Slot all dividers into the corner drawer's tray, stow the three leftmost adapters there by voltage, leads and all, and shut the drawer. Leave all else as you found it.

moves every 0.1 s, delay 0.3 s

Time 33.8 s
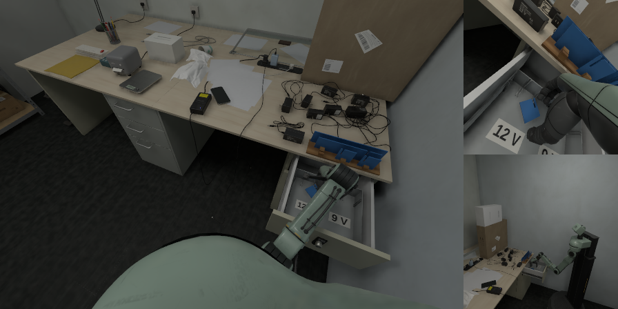C552 R595689351501599488546510588070t519511649i530601650m508601650r487548580e526655272 E482552

R503505500504516498500
R503505501505516498500
R502505501506516498500
R502505501507516498500
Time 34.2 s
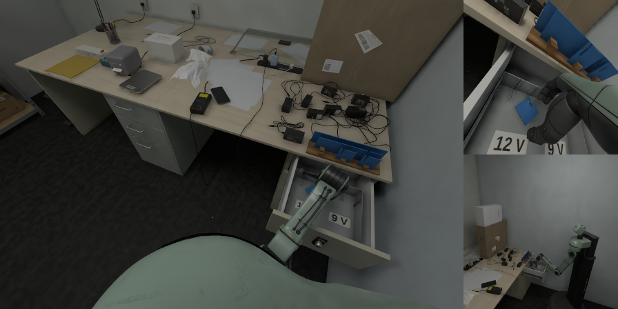C552 R596690352500600493566505575070t519511649i530601650m508601650r487548580e522657271 E482552

R502503501506514498500
R501503500505510498500
R501503500503507498500
R501501500502505499500
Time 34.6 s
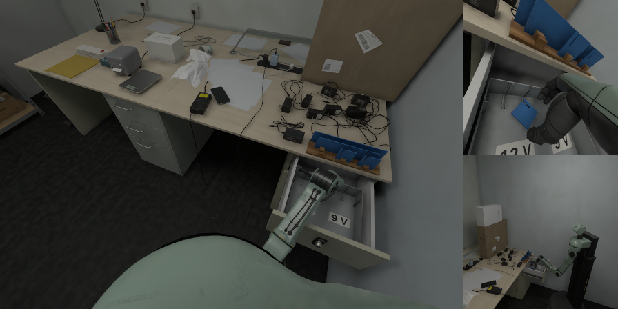C552 R598693352502600503585497553070t519511649i530601650m508601650r487548580e518659269 E482552

hold
hold
hold
hold
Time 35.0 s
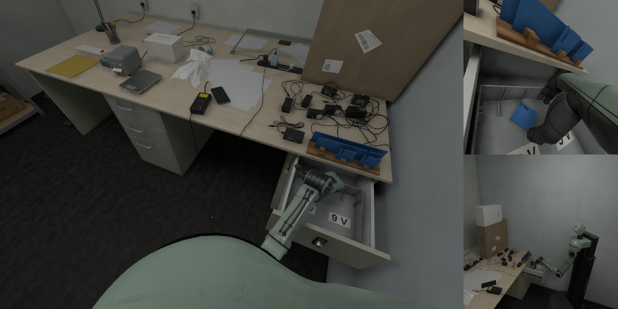C552 R598694353505600508590492542070t519511649i530601650m508601650r487548580e516660267 E482552

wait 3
R502510502501500503500t500502500i500498500m500499500
R504520503503500506500
R504522503503500505500i500499500
R503519503502500504500
R501516503
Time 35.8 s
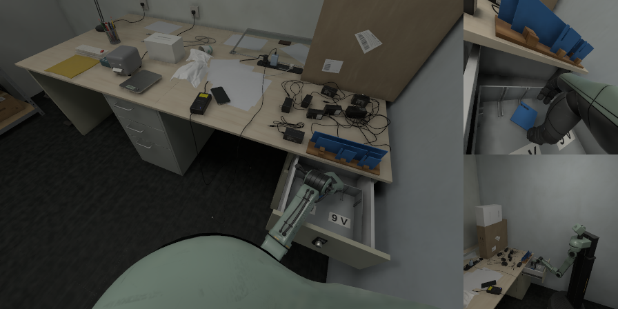C552 R599695353503600509591494542070t519512649i530600650m508600650r487548580e517659268 E482552

R501514501
R500510500
R500506500
hold
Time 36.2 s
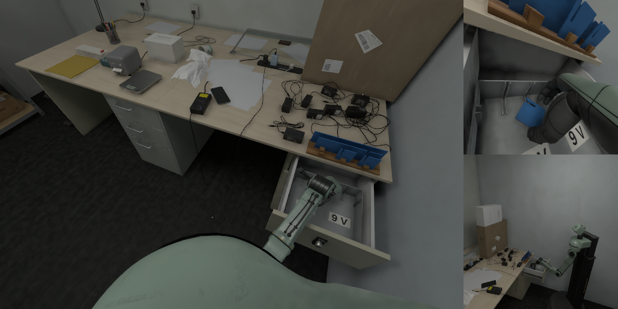C552 R600704355496599512591498542067t519513649i530599650m508600650r487548580e518659268 E482552

hold
Rt500502500i500498500m500498500
Rt500505500i500495500m500495500
hold
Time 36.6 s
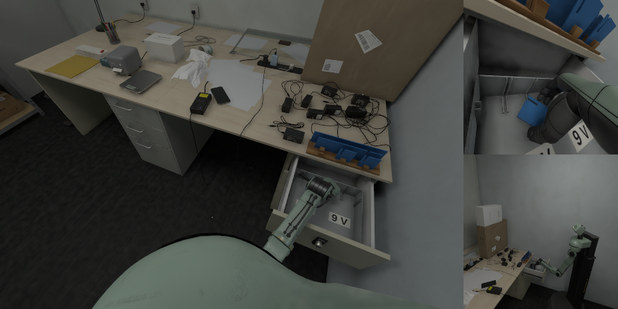C552 R600707355497599512591498542067t519513649i530599650m508600650r487548580e518659268 E482552

Ri500495500m500495500
Rt500504500i500495500m500495500
Rt500504500m500495500
Rt500504500
Rt500502500i500499500m499500500
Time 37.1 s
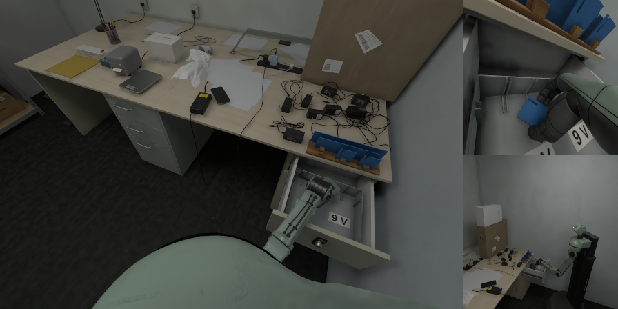C552 R600707355497599512591498542059t519517649i530594650m508596650r487548580e518659268 E482552

Rt500506500i500497500m500499500r500501498
Rt501511499i500495500m500496499r500500496
Ri500495499
Ri500494499m500495499r500500496
R500502500t500506499r500500497
Rt500502500r500500497
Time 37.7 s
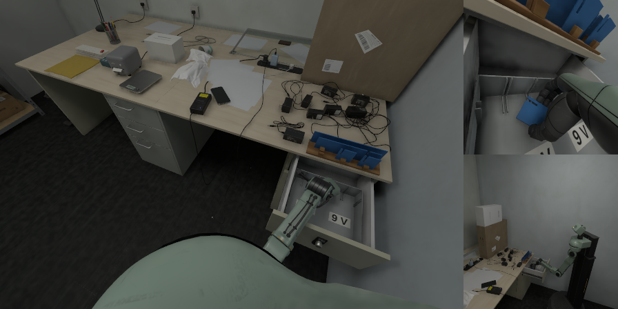C552 R600707355497599512591498542054t519519649i531591650m508593650r487549578e518659268 E482552

Rt500501500i500497500m500498500r500501497
R499501499t500499500i500498500m500499500
R498495499r500501500
R498487498498500499500t500499500r500500502
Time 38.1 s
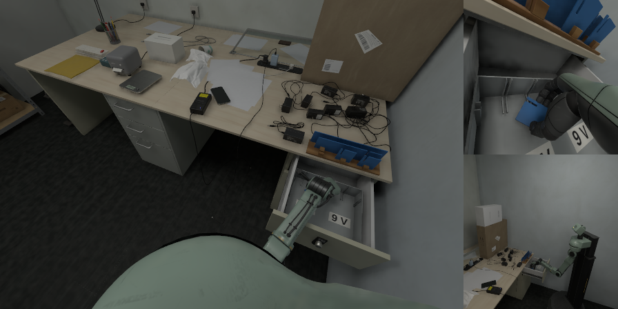C552 R600707355497599512591498542046t520525648i531589650m508590649r487548574e518659268 E482552

R496479496496500496500r500500503
R494475494494500495500r500499503
R493479495494500495500r500499503
R496484496495500496500r500499503
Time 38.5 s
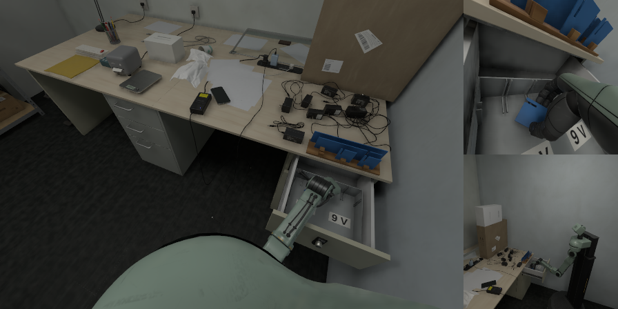C552 R599704354497599511591498542046t520523648i531588650m508589649r487550573e518659268 E482552

R498492498
Rt500499500
Rr500500501
Ri500503500m500501500
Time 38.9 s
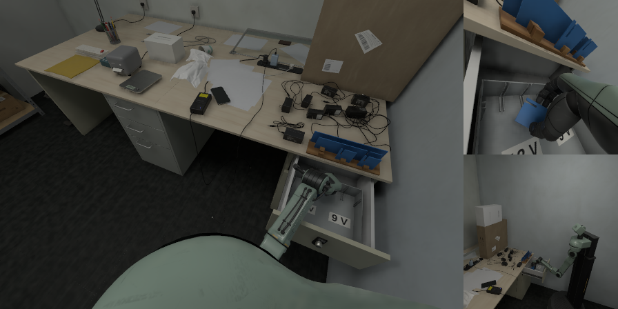C552 R597695351505600503591494542047t520523648i531588650m508589649r487548576e516659268 E482552

Rt500499500m500501501
Rt500496501i499508502m499496498
Rt500487502i496515502m498480486
Rt500476501i493525501m498465462r500500501
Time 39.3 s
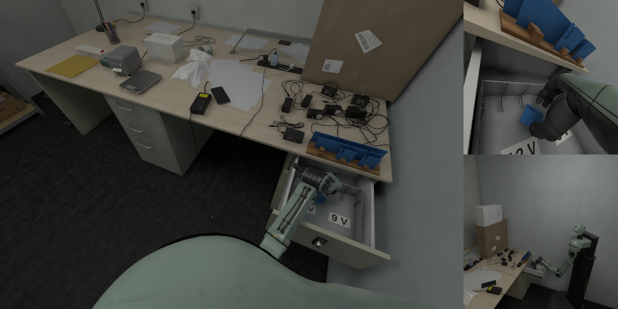C552 R597695351505600502591495542047t520522648i531588650m508589649r487548578e516659268 E482552

Rt500472499i493527498m500470451
Ri493519497m501483461r500500502
Rt500488498i495509497m501496481r500500501
Rt500495499m501498492
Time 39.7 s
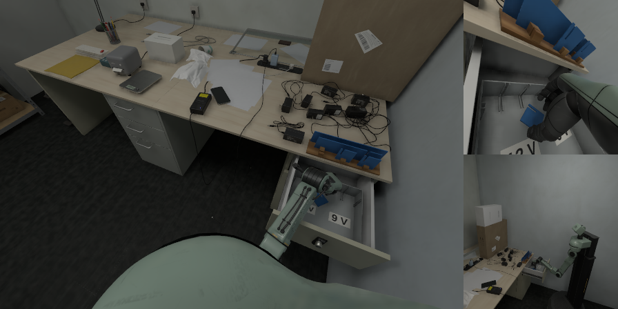C552 R597695351505600502591495542058t519510650i527605652m507568633r487548578e516659268 E482552

Rm500500494
Rt500502500i499494501
Rt500506501i500490502m500501498
Rt500509501i500488501
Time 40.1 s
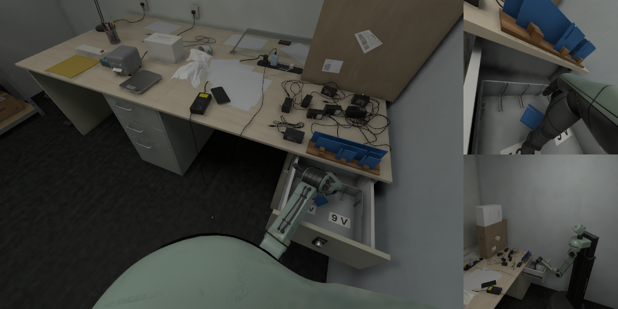C552 R597695351505600502591495542081t519488648i520624649m508552594r487548580e516659268 E482552

Rt500510500i500489500
Rt500511500i500490500
Rt500511500i500490499
Rt500510500i500490493
